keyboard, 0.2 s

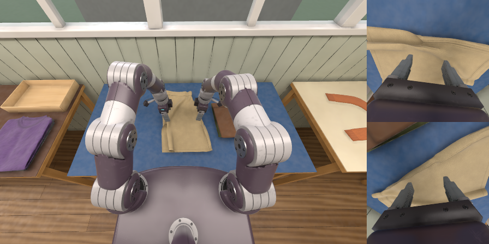R 94 693 494, -13 99 0, -9 -1 -100, 76. L -94 690 484, 13 99 0, 0 0 100, 75. Base. Head 0 58. Camera 1585, 0 85 53, 100 0 0

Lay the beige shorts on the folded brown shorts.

R> a5 f5 s1 q4 L> d2 f8
